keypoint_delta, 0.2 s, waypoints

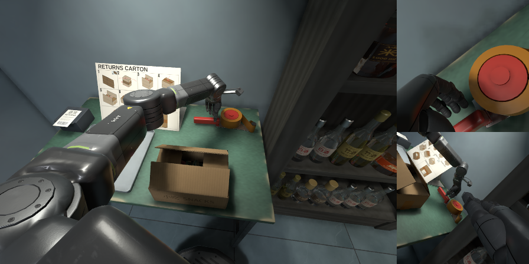R 412 340 74, -17 94 29, -48 -34 81, 28, tips 56 104 74, 26 140 101, 4 153 102, -18 143 101, -40 123 85. L 76 580 632, -3 98 -21, -11 -21 -97, 44, tips 15 -17 124, 21 -76 126, 4 -77 125, -12 -77 122, -27 -79 109. Base. Head 31 46. Camera 1403, -1 74 67, 100 1 0

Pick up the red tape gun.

R500500500498499504502502496t500500500i501503496m500500500r499502497l500500500 L500523500500501505499499497i500500499m500500500r500501500l500500500 B500500500
